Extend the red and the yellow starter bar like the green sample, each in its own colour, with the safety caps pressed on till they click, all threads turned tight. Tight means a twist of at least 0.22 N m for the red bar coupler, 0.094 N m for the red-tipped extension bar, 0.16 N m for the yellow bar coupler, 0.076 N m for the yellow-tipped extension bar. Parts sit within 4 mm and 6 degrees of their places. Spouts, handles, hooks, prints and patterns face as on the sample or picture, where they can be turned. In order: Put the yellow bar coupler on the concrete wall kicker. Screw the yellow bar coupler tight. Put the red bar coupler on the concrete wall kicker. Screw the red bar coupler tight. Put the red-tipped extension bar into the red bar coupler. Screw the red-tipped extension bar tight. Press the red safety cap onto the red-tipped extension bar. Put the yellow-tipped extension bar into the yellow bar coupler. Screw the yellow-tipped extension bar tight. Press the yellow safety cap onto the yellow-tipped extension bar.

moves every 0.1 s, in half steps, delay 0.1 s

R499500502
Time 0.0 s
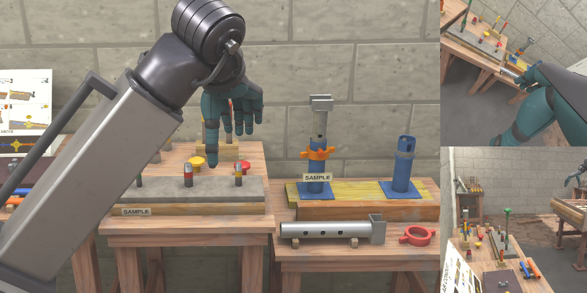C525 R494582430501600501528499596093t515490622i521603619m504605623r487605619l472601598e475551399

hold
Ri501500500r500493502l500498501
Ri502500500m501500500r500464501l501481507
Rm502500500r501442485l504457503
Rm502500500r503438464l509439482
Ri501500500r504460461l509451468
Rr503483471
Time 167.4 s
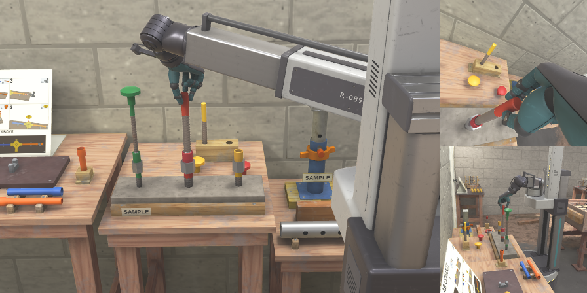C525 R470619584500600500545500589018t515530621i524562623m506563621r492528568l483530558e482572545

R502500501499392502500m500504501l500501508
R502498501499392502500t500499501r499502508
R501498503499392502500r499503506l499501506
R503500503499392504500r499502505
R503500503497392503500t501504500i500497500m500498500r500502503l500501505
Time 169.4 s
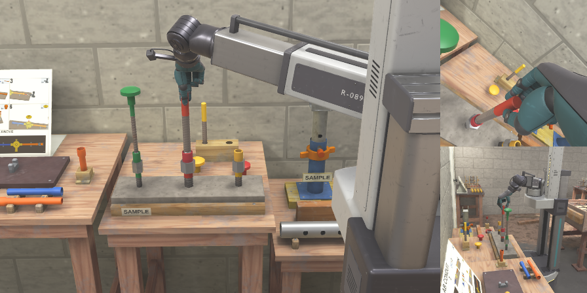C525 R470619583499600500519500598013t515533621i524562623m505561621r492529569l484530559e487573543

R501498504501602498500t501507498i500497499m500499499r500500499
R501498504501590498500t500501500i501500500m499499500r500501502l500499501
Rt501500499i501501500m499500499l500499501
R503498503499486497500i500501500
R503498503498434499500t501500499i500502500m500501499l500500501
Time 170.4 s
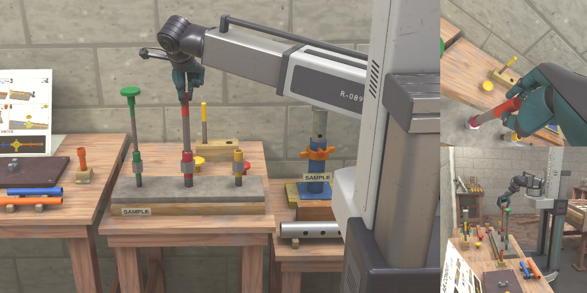C525 R470619584501600499498501600023t515528621i524566623m505566622r492529569l483530559e497573544

R501500503499392504500i500502500m501501501r500501503l500500504
R503500503499392504500m501502501l499501507
R503498503499392504500t500503501i500496500m501500502r499502507l499503510
R501498503497392503500t500504501m501496501
R501498504497398503500t500504500m500496500
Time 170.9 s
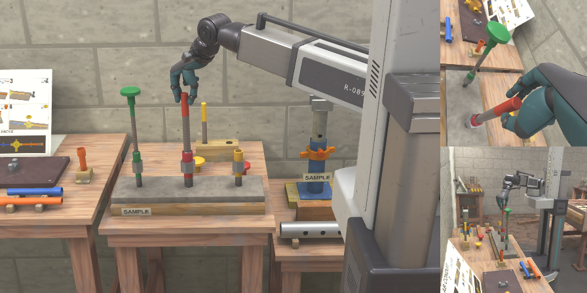C525 R470619583501600500422501562025t515527622i524567623m506566623r492530574l482531566e512573553

R501498504497410503500t500501500m500499500
R501498503497436503500t501507498i499495499m500496498r500499498l501500500
R501498503497468501500t501514495i499492498m500493497r500499496l501499496
Rt502518494i498490498m499491497l502499496
Rm499494498r500499496l502499496
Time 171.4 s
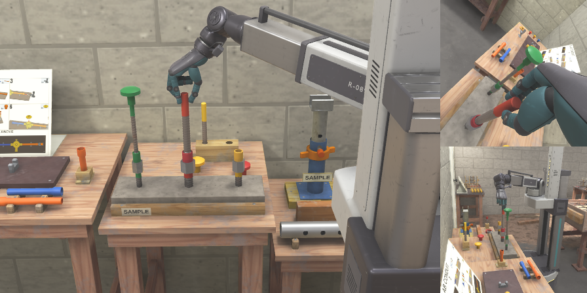C525 R470619584500600500400500500014t516532621i524561623m506560622r491531576l482532568e514573570

Rt501514495i499493498m500495498r500499496l502500496
Rt500510497i499496499m500498499r500499496l501499496
Rt500507497i499497499m500499499r500499496l501499496
Rt500506499i499498500m500499500r500499496l501499496
R503496503t500504499m501500500r500499496l500500498
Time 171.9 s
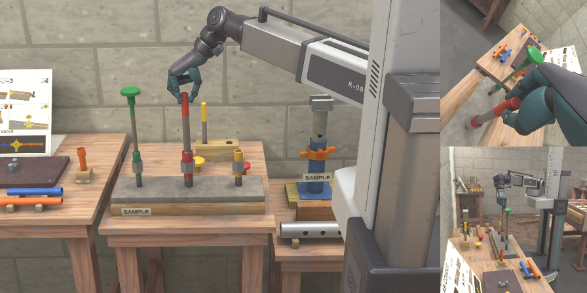C525 R470619584500600500400500500014t515532622i523561623m506560622r492530572l483530562e514573570

Rt500505499r500500496l500501500
Rt500504499i500498500
Rm499499500r500501499l500501503
R501498503500506500500
R501498503500532500500t499503499i500499500m499500500r500500501l500500504
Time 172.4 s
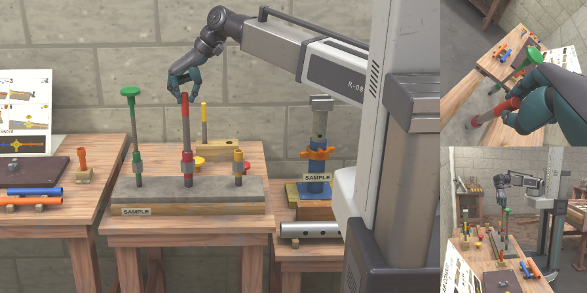C525 R470619584500600500400500501016t515531622i524562623m506561623r492530569l483531561e514573570

R502500501500562500500t499502499r500500501
R504500501502586501500r500500502l500500504
R502498501503600499500r500500502
R501498503503606499500t501506498i499497499m500498499r499500500l501501502
R501500503503608499500t501507498i499496499m500497499r500500497l501500499
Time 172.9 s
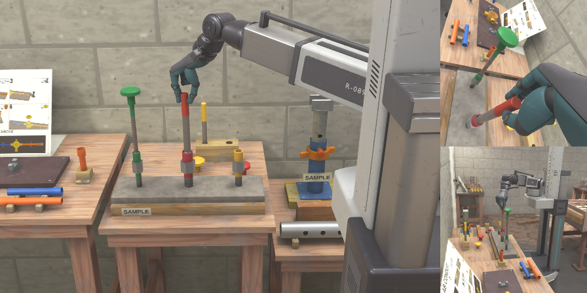C525 R470619584500600499429501571016t514531622i524561623m506562623r492530573l482531565e511573552

R501500503503608499500t502509497i499496499r500499496l501500497
R501498503503608499500t502513496i499494499m500495498r500499496l501500496
R501498503503608499500t503515494i499492498m500494497r500499496l501500496
R501498503501608498500t503515495r500499496l501500497
R501498503501608498500m500494498r500500496l501500497
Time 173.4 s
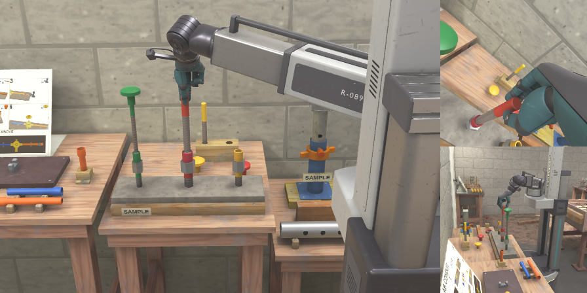C525 R470619583499600500510500600013t513532621i524560622m506561622r492529568l483531560e495573543

R501498503501606496500t504510497i499496499m500496498
R501498503499596496500t502503499i500499500m500498500r500500501l500500501
R503496503499580497500t503499500i500501500m500500499r500500502
R504496501499548497500i500502500m500499499
Rt503499500i500502500m500500499
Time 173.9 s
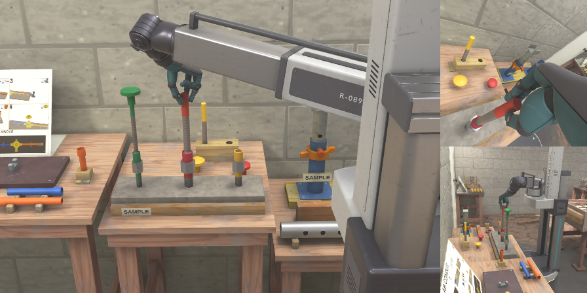C525 R470619584499600501581500558016t511531621i524560622m506563622r492529567l482530559e471572552

Rt502499500i500502500
Rt502497500i500504500m499503500
Rt502496500i500504500
Rt501498500i500505500m500503500r500500503l500500502
R503502503t501499500m500503500r500500504l500501504
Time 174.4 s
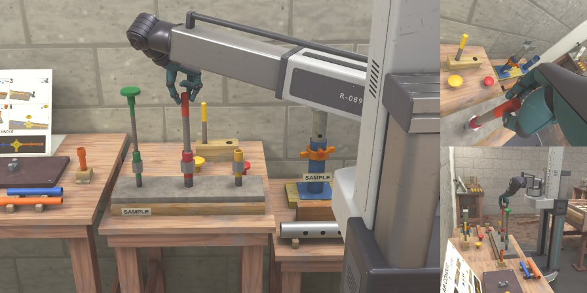C525 R470619584500600500582500558023t513527621i524565622m506565622r492529568l482530560e470572552

Rm501502501r500500505l500501505
Rt501500501i499501501m500502501r499502507l500502507
R502500501t501500501l500501506
Ri499501500r499501502l500501502
Rt501500500r500501502l500501502
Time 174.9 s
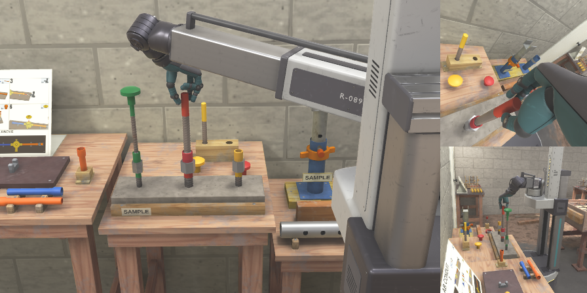C525 R470619584500600500582500558026t514527622i524568623m506568623r491530577l482532568e471573552

R501500503499488502500l500500502
R501500503499462502500l500500502
R504498501500438500500
R504498501500422500500l500500502
R503498503499414502500
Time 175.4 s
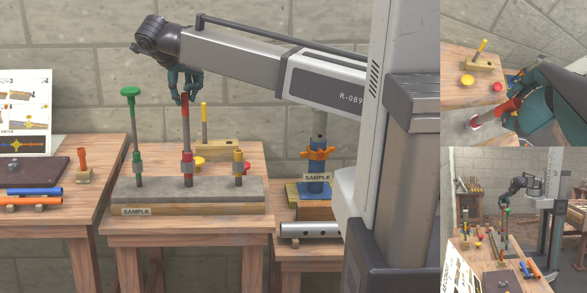C525 R470619583500600500559500581026t515527622i523568623m506568623r492531578l482532569e476573548

R503500503499412502500l500500501
R503500503499412502500t500504500i500498500m500496500
R504498501499410502500t500505500i500496500m500495500
R504498501499416502500t500505500m500495500
R503498503501426503500t500505500i500496500m500495500
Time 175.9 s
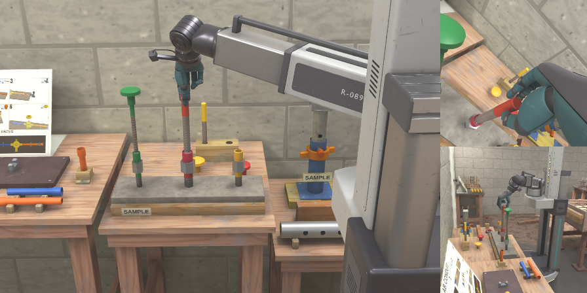C525 R470619583501600499483501599020t515530622i523566623m506564623r492531578l482532570e497573543

R502498505501450503500t499500500i500496500m500495500
R503498503499482502500t499499500i500496500m500495500
R503500503499506502500i500496499m500500499
R501500503499516502500i500496499
R502498501500520500500t501512496m500494497r500500498l501500499
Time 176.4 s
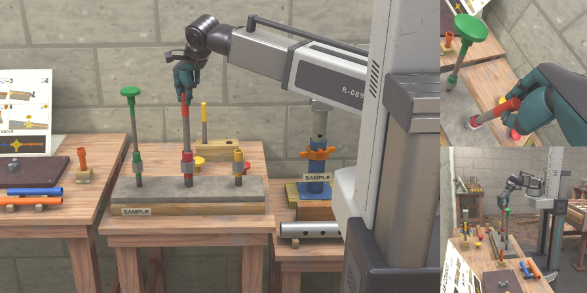C525 R470619584500600500461500592017t515529623i524561622m506561623r492531578l482532570e504573545

R502498501500522500500t502521492i499493498m500489496r500499496l501499496
R503498503500518500500l502499496
Rt503520493i498491498m499488496r500499496l502499496
Rt503520492r500499496l502500496
Rt504522492m499488495r500499496l501499496
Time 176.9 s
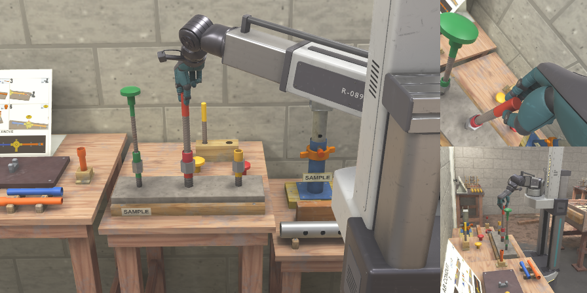C525 R470619584500600500472500596013t514532622i524560622m506559623r492530574l483531565e502573544

Rt504525490i498490497m500487494r500499496l501499496
R502500501500514500500t505529487i498488496m500485492r500499496l500499496
R502500501500538500500r500499496
R501500503500560500500r500499496
R503498503500574500500t507528487m498483492r500499496l500501498
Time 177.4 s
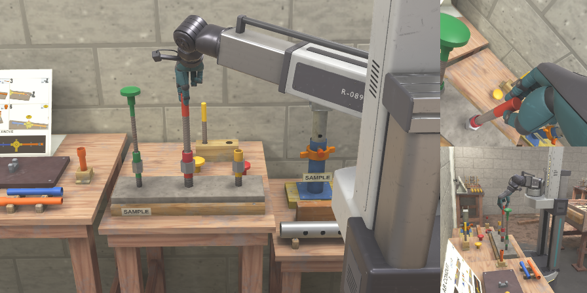C525 R470619584500600500490500599012t512532622i524559622m508560623r492528569l483530559e499573543

R504498501501582498500
R504498501501584498500t512528487i498490497m497482491r500500497
R504498501500580500500t515528487m496480490r500500497
R504498501500570500500t519527487i498493498m496479489
R506498500498558499500t522527487r500501498l501500500
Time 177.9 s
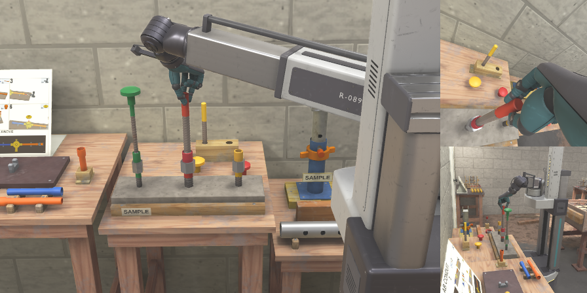C525 R469619584499600501557500582009t504534620i524554621m509562624r492528565l483531557e480573545

R505496498498546499500t524528486m495477488
R505496498498534499500
R505496498498526499500m495476487r499501498
R505496498498518499500
hold
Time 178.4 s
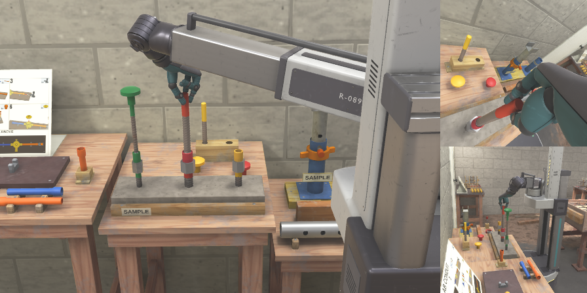C525 R469619584500600501581499559006t501536619i524553621m509562624r492529565l483531557e471573551

Rm496475486r500500498
hold
hold
R502498501500500500500i497495498m499477487l500500501
hold
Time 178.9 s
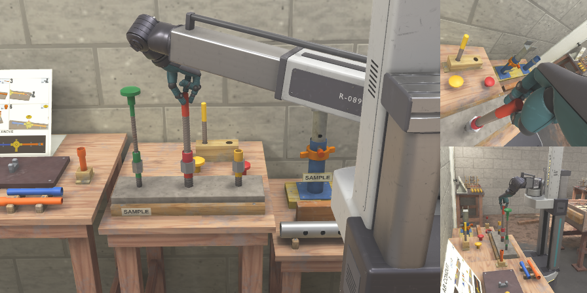C525 R470619584500600501581499558006t501536619i524553621m505561623r492529564l483531556e471573552

Rm500479488
hold
R502498501500500500500
hold
hold
hold
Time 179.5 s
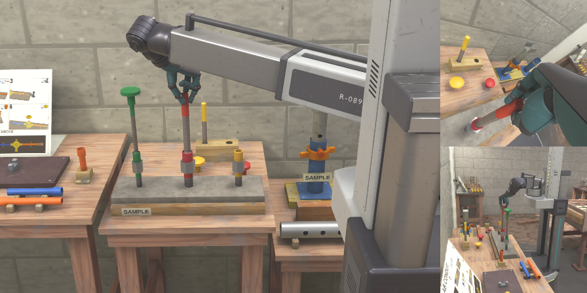C525 R469619584501600502581498559006t501536619i523553621m505561623r492529564l483531557e470573551

R502500501500500500500
hold
hold
hold
R504496499497506501500t520522491m500483491
R505496498495510502500t509508498i499498499m500493497r500500499
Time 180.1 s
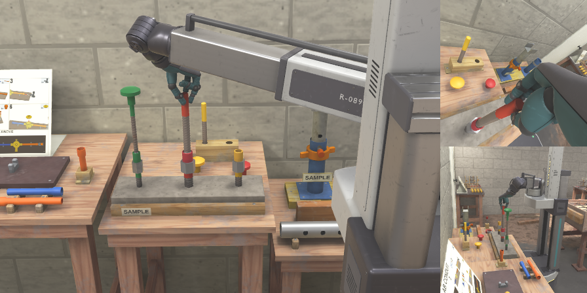C525 R469620584501600503580498560006t501536619i523553621m505561623r492529564l483531557e470574551

R505496498495510502500t500499500i500501500m501500500r500500501l501500500
Rm501501500r499500500l500500499
R506496496500506500500t502498501i500502501r500500499l499500500
Rt502499500m500500499r500500499l500500501
Rt502497500i500503501m499501499l500500501
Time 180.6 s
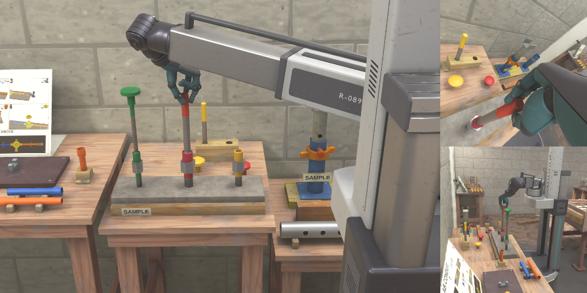C525 R469619584500600501583500555009t499535619i524554621m505564624r492529564l482531556e470573553

R508496496498502499500t505493501i500510502m500505499r500500503l501500504
Rt511490502i500516502m500509499r499501507l501500506
Rt511490502i500520501m501510500r499501505l500501509
R502500501t509493502i499515500m501506500r499502509l500500506
Rt505497501i500505499m501501500
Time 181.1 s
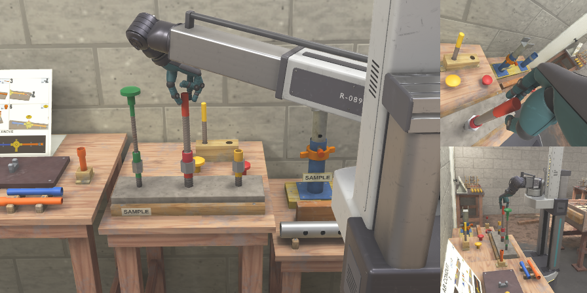C525 R470619583500600500584500554031t509525621i524569624m505573623r492529570l483530562e470572553

R499502504i500499499l500501502
Rr500501503l500502505
Rt501500500l500502505
hold
hold
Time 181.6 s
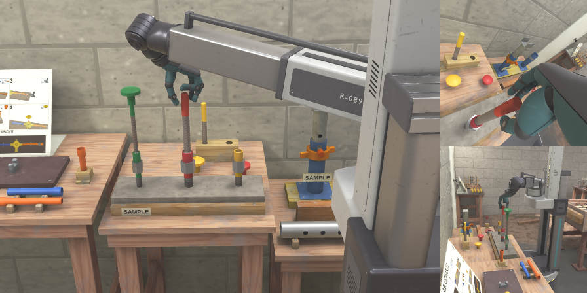C525 R470619584500600500584500554037t514522622i524574623m506574623r491531578l482532569e470573553

R501490503500496500500t500496500i500504500m500504500
R503480503500494500500t500492500i500507500m500507500l500500501
R517474500500490500500t500489500i500510500m500510500
R535476497499484502500t500489500i500511500m500511500
R563494500501478503500t500490500i500510500m500510500
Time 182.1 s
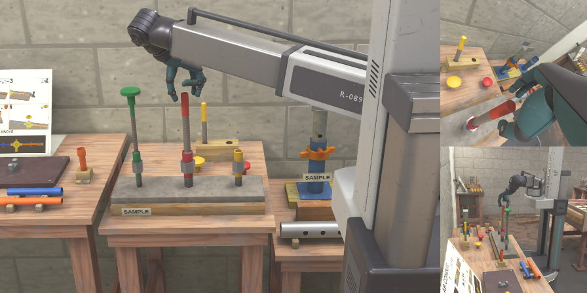C525 R472615583500600500581500559053t515513622i524582623m506582623r491532578l482532570e471570552

R583518510504476506500m500506500
R588538522510476508500
R581550534512476508500
R571560545512478508500
R563566551512480508500
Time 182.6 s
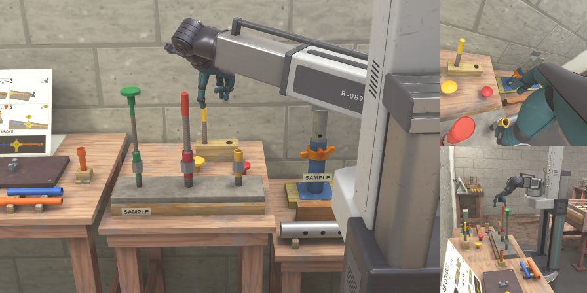C525 R491623588494600506566499575069t515506622i524590623m506589623r491532578l482532570e497576548

R553572554513482506500
R548576559511482504500
R540578562507484498500
R536580563503486497500
R529582563498486495500
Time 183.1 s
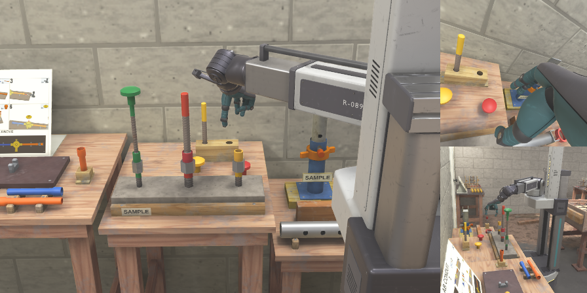C525 R504643603490599513553494585069t515506622i524590623m506589623r491532578l482532570e515593554

R527584562494488492500
R522586560491490490500
R519588557489492490500
R513582549488494492500
R510574537490496492500
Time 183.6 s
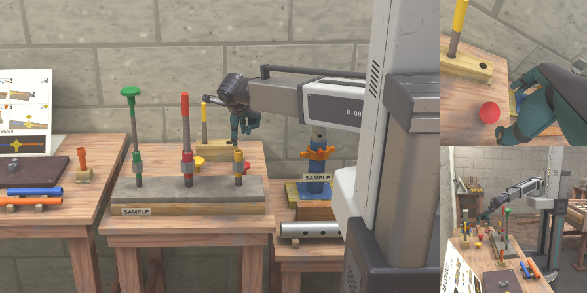C525 R510667619497600504543498590069t515505622i524590623m506589623r491532578l482532570e519615572

R507558522493498496500
R504542512497498497500
R502522505
R501506503498500499500
hold
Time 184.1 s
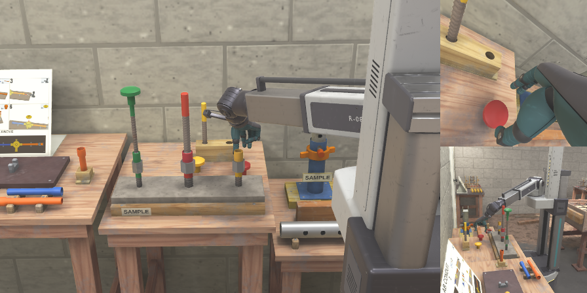C525 R511677622500600500542500591069t515505622i524590623m506589623r491532578l482532570e518622577

hold
hold
hold
R503498499
R504498499
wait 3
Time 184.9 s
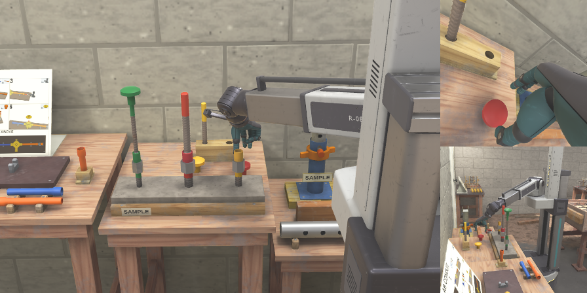C525 R511677622500600500542500591069t515505622i524590623m506589623r491532578l482532570e518622577

R502512501
R501524503t500502500i500499500m500498500
R501536503502500501500t500505500i500496500m500495500
R501540503i500495500
R502538501i500494500m500495500
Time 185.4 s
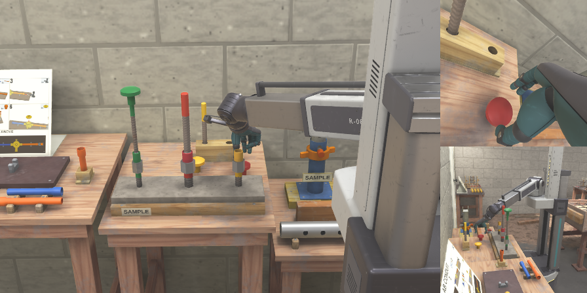C525 R511682622500600500542500591064t515508622i524587623m506586623r491532578l482532570e518626577

R502534501t500502500i500494500m500495500
R500524500t500502500i500494500m500495500
R501514503t500502500i500494500m500495500
R502506501t500503500i500494500m500495500
R502502501t500504500i500495500m500495500
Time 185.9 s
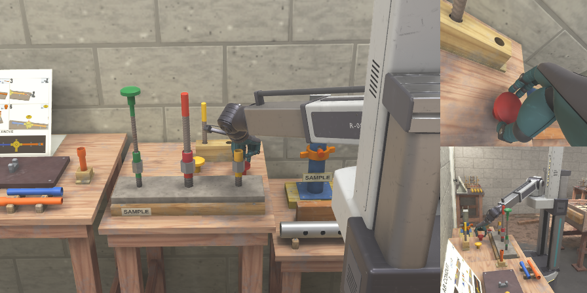C525 R511689622500600500542500591052t515512622i524578623m506579623r491532578l482532570e518633577

Rt500499500i500500501m500495500
Rt501505499i500498500m500498499
Rt501518497i499492499m500493498r500499496l501500498
Rt502529493i499486497m500488496l501499496
Rt502531492i498484498m500484496r500499496l502499496
